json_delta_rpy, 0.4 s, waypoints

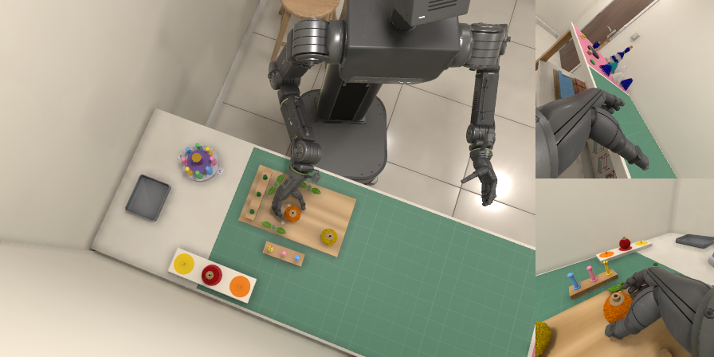R 460 -238 45, 68 28 -68, 38 -93 0, 64, tips 12 1 105, 18 77 106, 3 77 105, -10 78 102, -23 79 90. L 382 333 77, 77 -64 10, -64 -76 8, 81, tips 13 10 103, 18 -89 104, 3 -89 105, -11 -90 102, -24 -88 86. Base. Camera 647 -285 1384, -21 -2 -98, -4 100 -2

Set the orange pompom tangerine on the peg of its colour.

{"right": {"position": {"x": 4.4, "y": 1.6, "z": -6.3}, "thumb": {"thumb_x": 0.0, "thumb_y": 1.0, "thumb_z": 0.0}, "index": {"index_x": 0.0, "index_y": -0.9, "index_z": 0.0}, "middle": {"middle_x": 0.0, "middle_y": -1.4, "middle_z": 0.0}, "ring": {"ring_x": 0.0, "ring_y": -0.9, "ring_z": 0.0}, "little": {"little_x": 0.0, "little_y": -0.9, "little_z": 0.5}}, "left": {"position": {"x": -0.2, "y": 0.1, "z": 0.2}}}
